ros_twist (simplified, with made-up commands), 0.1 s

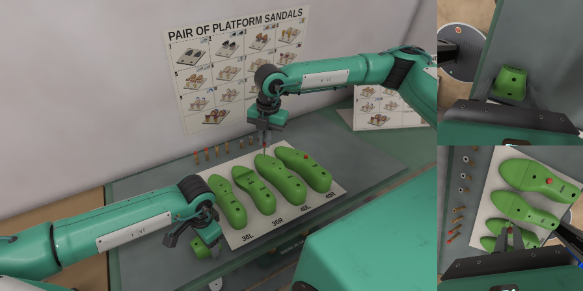R 540 -80 170, 2 0 -100, -84 -54 -2, 12. L 397 203 24, 0 0 -100, 97 24 0, 72. Base. Camera 84 257 614, 73 -28 -62, -42 -90 -8

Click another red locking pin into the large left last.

right_twist: {linear: {x: -0.149, y: -0.073, z: 0.001}, angular: {x: 0.00, y: 0.00, z: 0.00}}
right_gripper: {position: 0.000}
left_twist: {linear: {x: -0.001, y: -0.003, z: 0.001}, angular: {x: 0.00, y: 0.00, z: 0.00}}
left_gripper: {position: 0.063}
cmd_vel: {linear: {x: 0.000, y: 0.000}, angular: {z: 0.00}}
